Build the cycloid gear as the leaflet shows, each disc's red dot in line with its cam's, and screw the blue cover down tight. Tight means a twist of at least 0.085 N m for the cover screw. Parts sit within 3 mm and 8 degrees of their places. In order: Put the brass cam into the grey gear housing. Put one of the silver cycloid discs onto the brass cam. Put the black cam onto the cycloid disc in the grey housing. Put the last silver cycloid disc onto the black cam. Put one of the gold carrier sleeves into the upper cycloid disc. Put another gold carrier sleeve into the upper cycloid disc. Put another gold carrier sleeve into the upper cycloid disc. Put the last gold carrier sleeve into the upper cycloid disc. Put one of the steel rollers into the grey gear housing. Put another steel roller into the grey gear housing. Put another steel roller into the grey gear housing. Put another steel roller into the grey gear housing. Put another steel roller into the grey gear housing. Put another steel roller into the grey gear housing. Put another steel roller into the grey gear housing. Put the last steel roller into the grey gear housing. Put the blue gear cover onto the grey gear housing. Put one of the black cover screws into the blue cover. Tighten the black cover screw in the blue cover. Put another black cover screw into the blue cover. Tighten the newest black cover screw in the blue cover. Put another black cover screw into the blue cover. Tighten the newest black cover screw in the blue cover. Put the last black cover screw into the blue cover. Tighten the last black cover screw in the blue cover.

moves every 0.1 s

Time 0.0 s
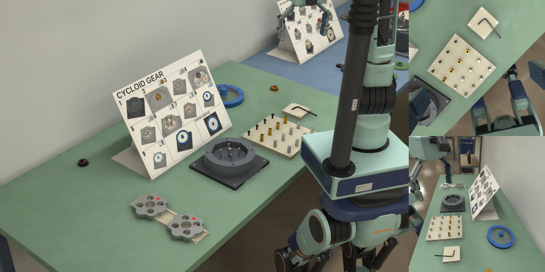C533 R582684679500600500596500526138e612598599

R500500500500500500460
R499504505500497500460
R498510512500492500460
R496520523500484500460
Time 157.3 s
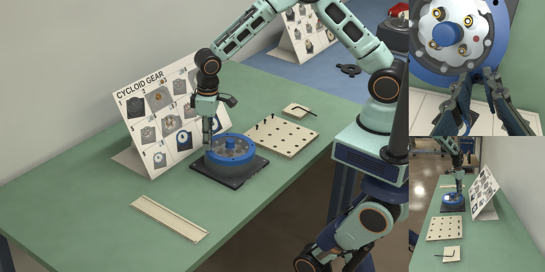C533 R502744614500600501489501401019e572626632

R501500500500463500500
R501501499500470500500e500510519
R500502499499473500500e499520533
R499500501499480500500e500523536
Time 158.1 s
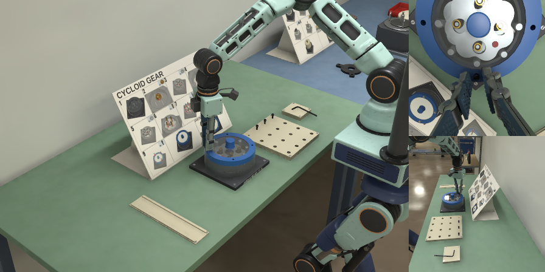C533 R502744613500600501538501408019e572634645

R500500500500501500481
hold
R500500500
hold
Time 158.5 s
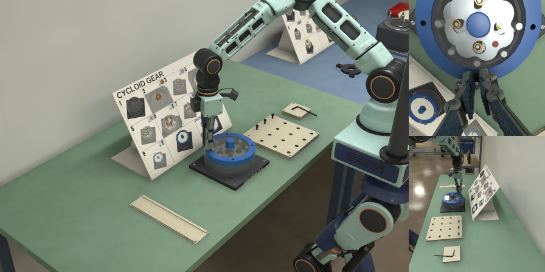C533 R502744613500600501538501407009e572634645

hold
hold
R501500500500513500500
R501500500500536500500
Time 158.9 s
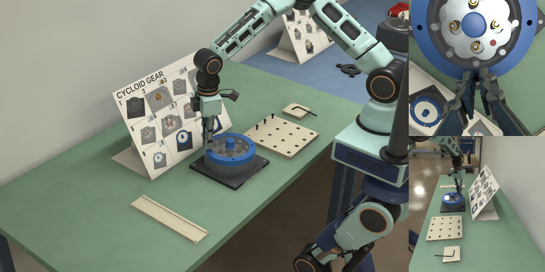C533 R502744613500600501524501403009e572634645

R501500500500552500500
R501500500500559500500
R501500500500560500500
R501500500500559500500
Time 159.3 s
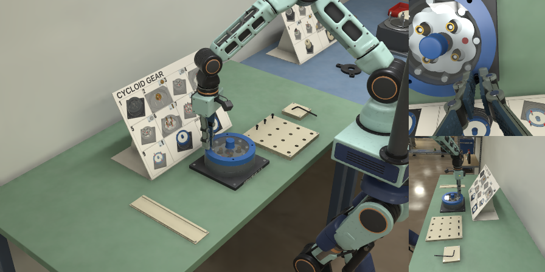C533 R502744614500600501441500419009e573629638

R500500500500559499500
R500500500500559499500
R500500500500560500500
R500500500501561500500
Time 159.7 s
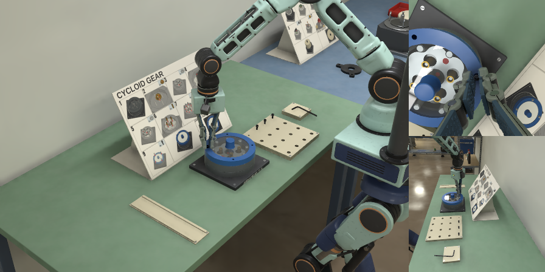C533 R502744614500600500400500496009e572625630

R500500500501560500500
R500500500500559500500
R500500500500560500500
R500500500500560499500
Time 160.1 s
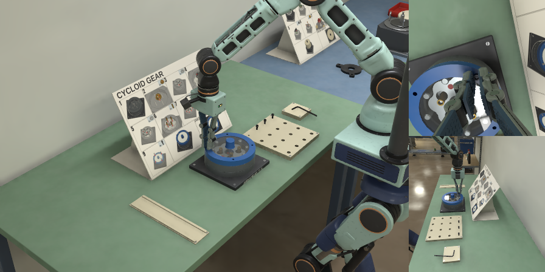C533 R502744613500600500434500575009e572623621

R500500500500560499500
R500500500500560500500
R500500500501560500500
R500500500501559500500
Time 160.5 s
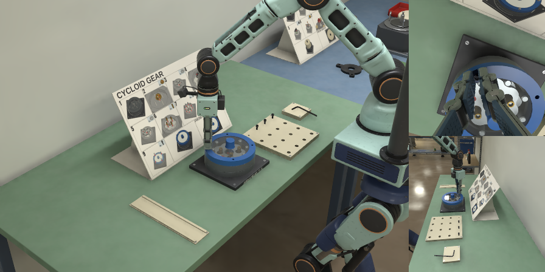C533 R502744613500600500518500598009e572622613

R500500501500559500500
R500500501500559500500
R500500501501559500500
R500500501501560500500
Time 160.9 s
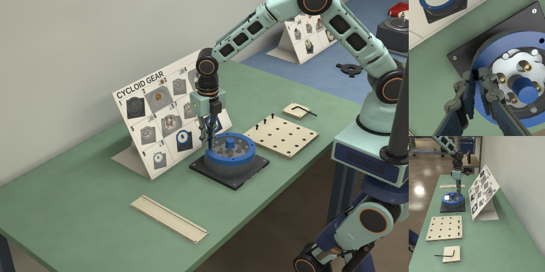C533 R502744613500600500588500547009e572622606

R500500501501559500500
R500500501500559500500
R500500501500560500500
R500500501501559499500
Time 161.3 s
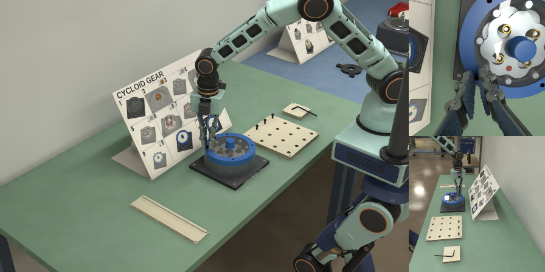C533 R502744613500600499592500461009e571623598

R500500501501560499500
R500500501501559500500
R501500501501560500500
R501500500501560500500
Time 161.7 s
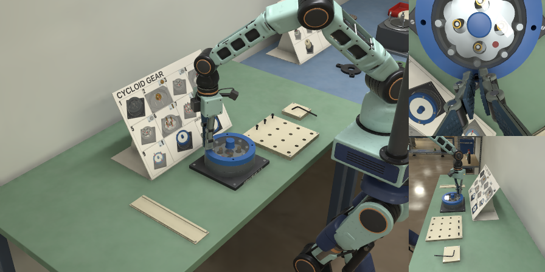C533 R502744613500600499527499404009e571625590

R500500500501553500500
R500500500501539500500
R501501500500530500500
R501501501500528499500e497513476
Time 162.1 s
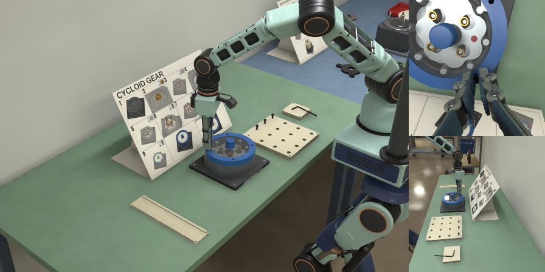C533 R501744613499600499470499405009e570627584

R501501501500524499500e495524461
R501501500501513499500
R501501500502504500500
hold
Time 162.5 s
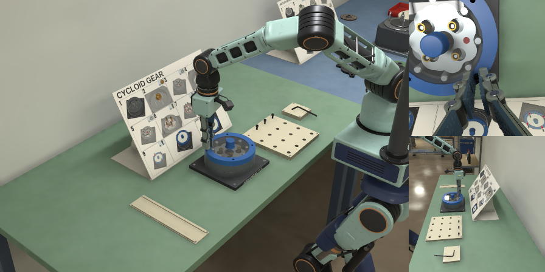C533 R501744613499600500454499411009e569633574

hold
R500500500500476499510e500498505
R500500500500452499500
R501500500500442500500
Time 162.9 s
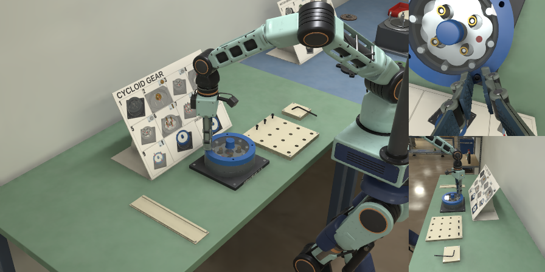C533 R501744613500600500498500400019e569632576

R500499500499444500500
R500499500500445500500
R499500500500444500500
R500500499500444500500e501493515
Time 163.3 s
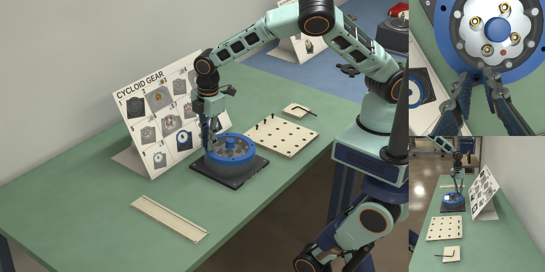C533 R502744613500600500573500432019e570627584

R500499500500445500500
R501500500500444500500
R500500501499444500500
R500500500499445499500
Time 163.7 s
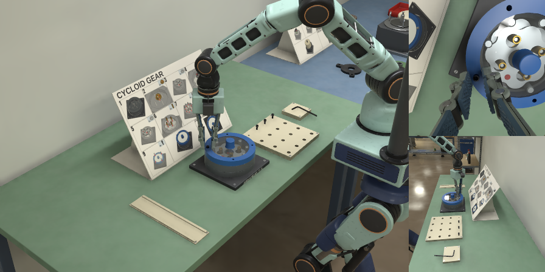C533 R502744613500600500600500508019e571624592

R499499500500445500500
R500500500500443500500
R500500501500444500500
R500500500500444500500e501497515
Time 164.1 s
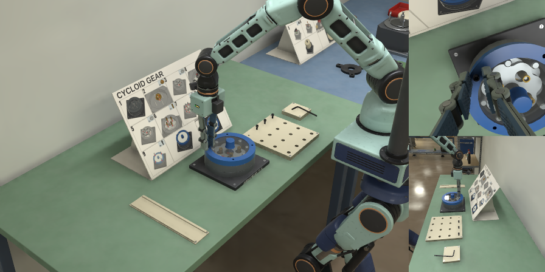C533 R502744613500600500560500580019e571623600

R500500500500444500500
R500500500500445500500
R500500500499444500500
R500500500500444499500
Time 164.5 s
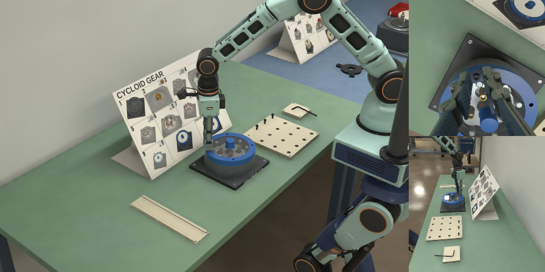C533 R502744613500600500481500598019e572622607

R500500500500444500500
R500500500500444500500
R500500500500445500500e500501514
R499500500500444500500
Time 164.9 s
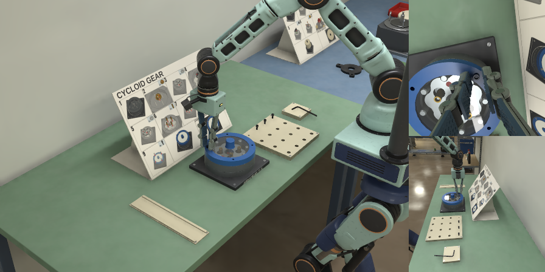C533 R502744613500600501414500551019e572622614

R500500500500443500500
R500500500500444500500
R500501500500445499500
R500501500500444499500
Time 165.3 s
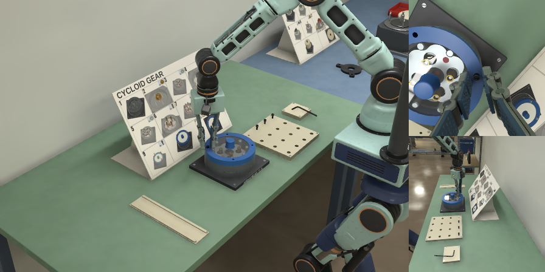C533 R502744613501600501404501471019e572623622

R500500500499444500500
R501500500499444500500e501503515
R501500500500444500500
R500500499500444500500
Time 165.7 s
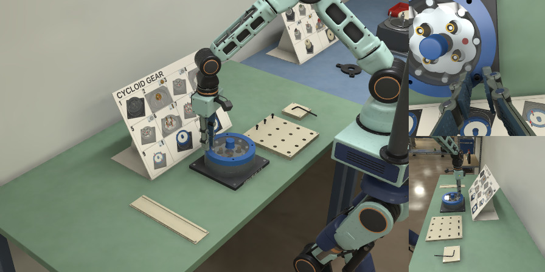C533 R502744613500600501458501409019e572625629

R500501500500447500500
R500501500500455500500
R500500500500466500500e501507516
R500500500499472500500e501512523
